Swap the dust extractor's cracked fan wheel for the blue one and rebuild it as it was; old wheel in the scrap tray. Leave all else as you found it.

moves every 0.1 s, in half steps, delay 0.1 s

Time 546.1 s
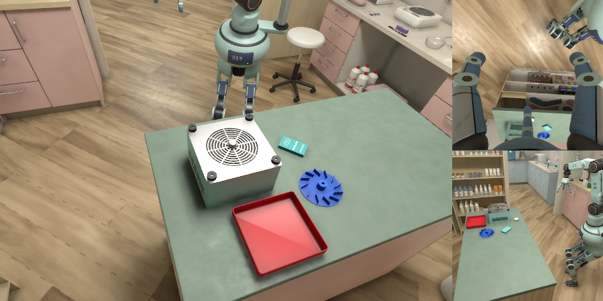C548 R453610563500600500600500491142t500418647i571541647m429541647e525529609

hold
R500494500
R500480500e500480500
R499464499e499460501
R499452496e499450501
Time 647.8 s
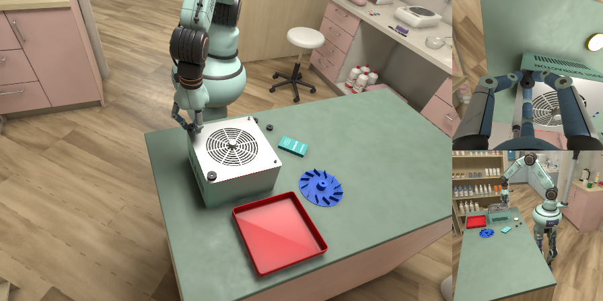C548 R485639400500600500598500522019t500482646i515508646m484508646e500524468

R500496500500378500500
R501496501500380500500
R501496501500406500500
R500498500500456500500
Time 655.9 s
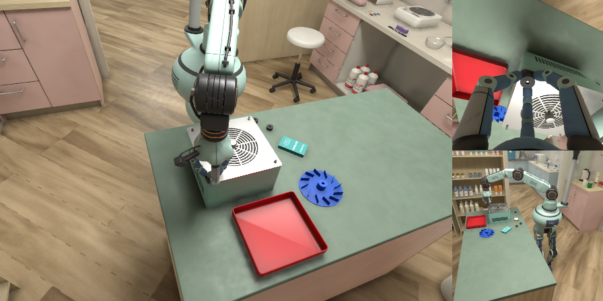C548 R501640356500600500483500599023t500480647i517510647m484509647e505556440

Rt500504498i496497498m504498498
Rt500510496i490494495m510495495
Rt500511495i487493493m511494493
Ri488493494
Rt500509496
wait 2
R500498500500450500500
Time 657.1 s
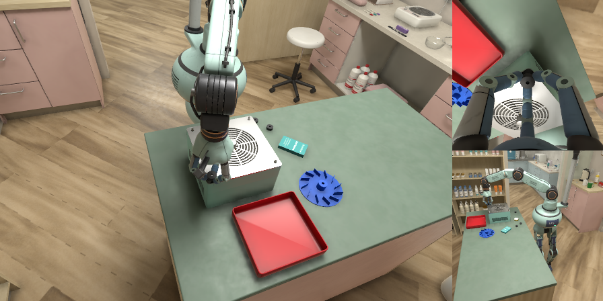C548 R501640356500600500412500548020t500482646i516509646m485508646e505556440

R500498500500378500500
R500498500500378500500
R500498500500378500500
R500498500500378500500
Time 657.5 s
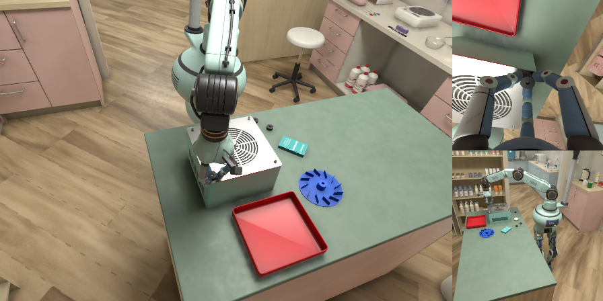C548 R501640356500600500404500471019t500482646i515509646m485508646e505556440

R500498500500380500500
R500498500500378500500
R500498500501378501500
R500498500501378501500
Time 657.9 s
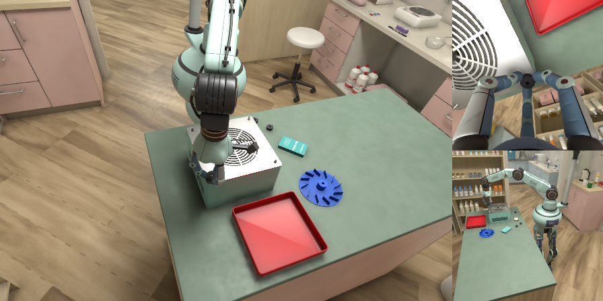C548 R501640356500600500464500407019t500482646i516509646m485508646e505556440

R500498500500380500500
R500498500501380499500
R500498500500380500500
R500498500500380500500
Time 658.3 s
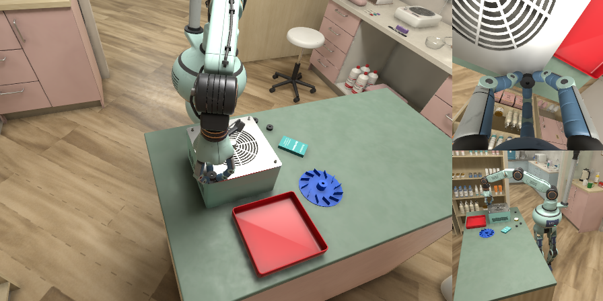C548 R501640356500600500550500413019t500482646i516509646m485508646e505556440

R500498500500380500500
R500498500501380501500
R500498500501382501500
R500498500500378500500
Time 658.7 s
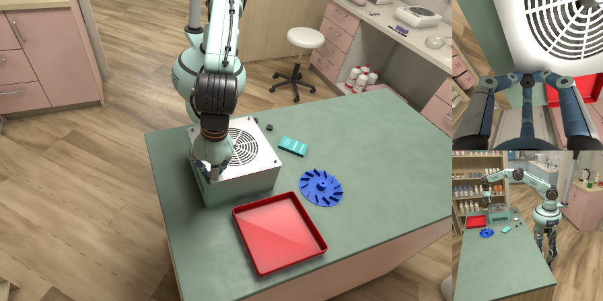C548 R501640356500600500599500485019t500482646i516509646m485508646e505556440

R500498500500382500500
R500498500500382500500
R500498500500378500500t500509496i489493494m512493493
R500498500500380500500t500503499i496498498m504498498
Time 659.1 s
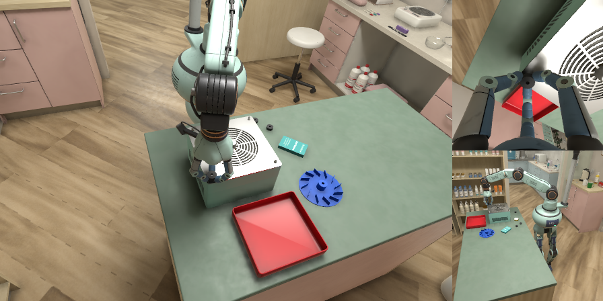C548 R501640356500600500574500568019t500482646i516509646m485508646e505556440

R500498500500396500500t500499500i501500500m499501500
R501500501500478500500t500497500i503501500m497502500
R501500501500570500500t500495500i504502500m496502500
R500500500500610500500
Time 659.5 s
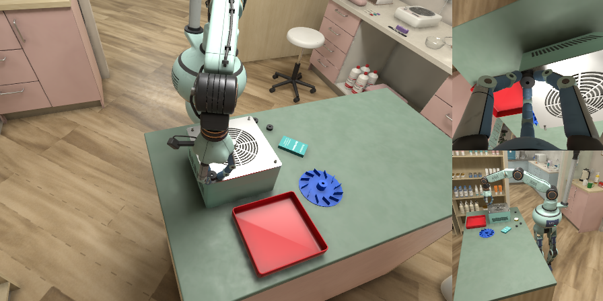C548 R501640356500600500560500580026t500479646i518510646m482510646e505556441

R500500500500620500500m497502500
R500500500500620500500
R500500500500622500500t500499500i501501500
R500500500500620500500
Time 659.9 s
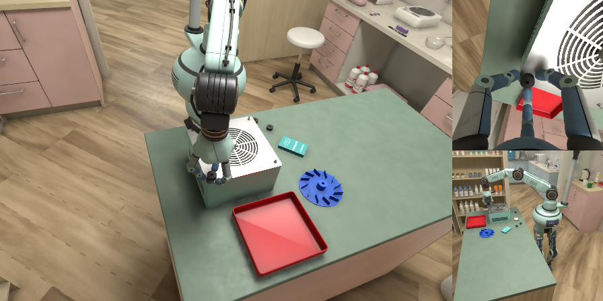C548 R501640356500600500600500491032t500476646i520512646m479512646e505556440

R500500500500618500500
R500500500500618500500
R500500500500622500500
R500500500499620499500
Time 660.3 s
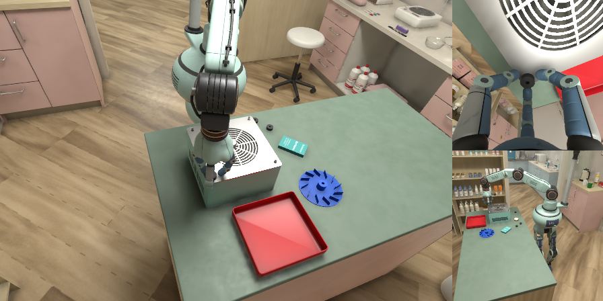C548 R501640356500600500556500417032t500476647i521512646m479512646e505556440

R500500500499618499500
R500500500500620500500
R500502500500620500500
R500500500500620500500
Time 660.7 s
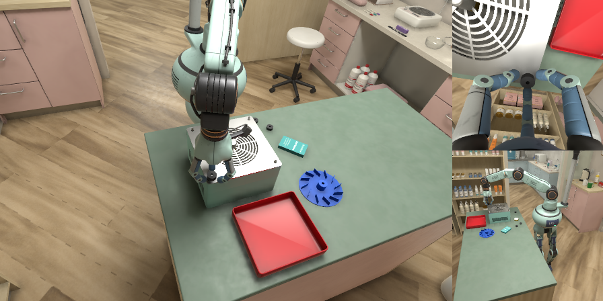C548 R501640356500600500481500402032t500476647i521512646m479512646e505556440

R500500500500622500500
R500500500500620500500
R500500500500620500500
R500500500499620501500
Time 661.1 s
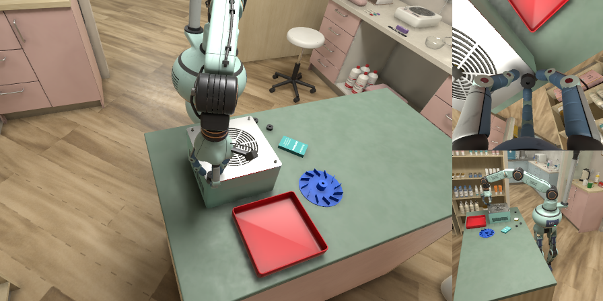C548 R501640356500600500412500453032t500476647i521512646m479512646e505556440

R500500500499622501500
R500500500499622499500
R500500500499622499500
R500500500500620500500
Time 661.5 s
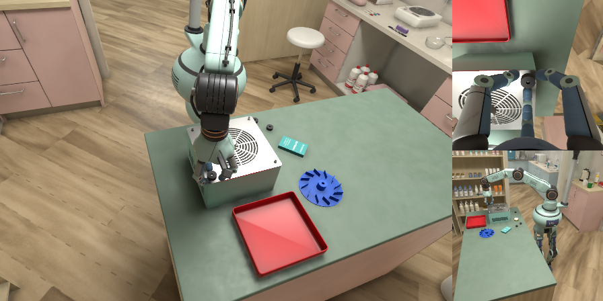C548 R501640356500600500414500550032t500476647i521512646m479512646e505556441

R500500500500620500500t500505500i496498500m504498500
R500500500500622500500
R500500500500610500500t500505500i496498500
R500500500500568500500t500505500i496497500m504498500
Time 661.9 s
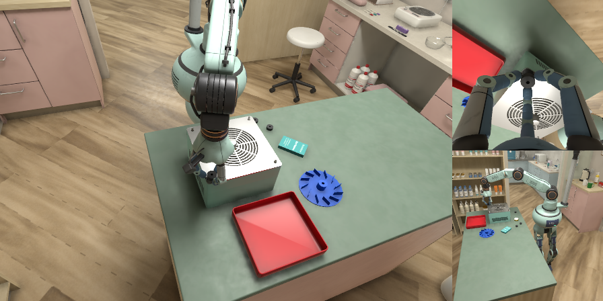C548 R501640356500600500473500596025t500480647i518511646m482510646e505556440

R500500500500526500500t500505500i496497500m504498500
Rt500500499i501500500m504498500
Rt500503498i496498498m503498498
R500500500500490500500t500508496i489494495m509494495
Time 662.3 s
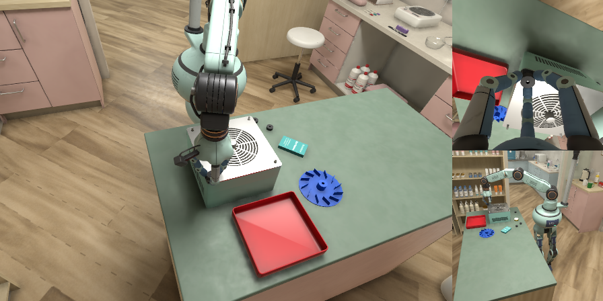C548 R501640356500600500484500599023t500481647i518510647m484509647e505556440

R500500500500450500500t500511496i487493494m511493494
R500500500500406500500t500510496
R500500500500384500500t500510496i489492494m512494494
R500500500500380500500t500511495i487491493m513493493
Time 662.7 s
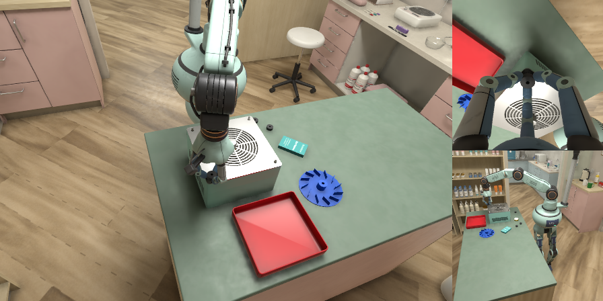C548 R501640356500600500425500566020t500483646i516510646m484509646e505556440

R500500500500382500500t500512495i486489492m515492492
R500498500500378500500t500513494i485489491m516492491
R500498500500380500500
R500500500500380500500
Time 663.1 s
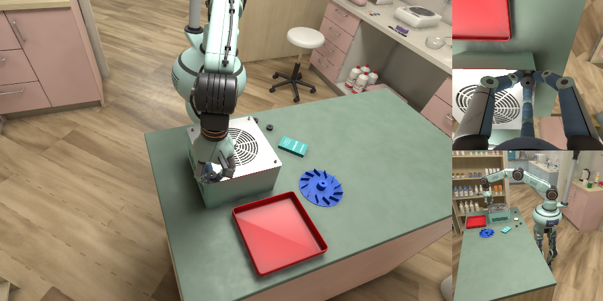C548 R501640356500600500400500493019t500483646i515510646m485509646e505556440

R500500500500378500500
R500498500500378500500
R500498500501380501500
R500500500501380501500
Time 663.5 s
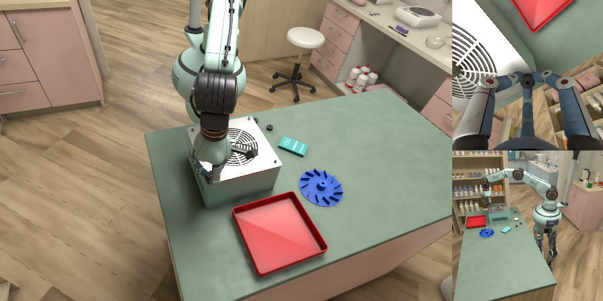C548 R501640356500600500443500418019t500483646i515510646m485509646e505556440

R500500500500380500500
R500498500500380500500
R500498500500380500500i486488491
R500500500500380500500
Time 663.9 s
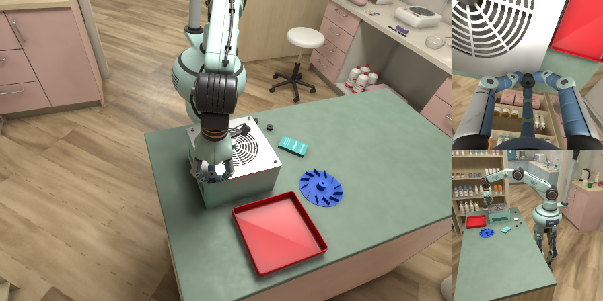C548 R501640356500600500540500408019t500483646i516510646m485509646e505556441

R500498500500380500500
R500498500501380501500
R501500501501380501500
R501498501500382500500
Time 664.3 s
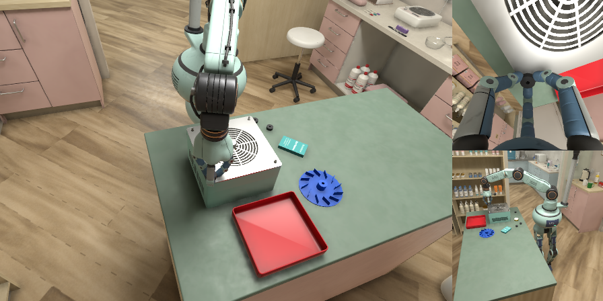C548 R501640356500600500593500463019t500483646i516509646m485509646e505556440

R500498500500380500500
R500500500500378500500
R501498501500380500500
R500498500500380500500t500510496i489491494m511493494
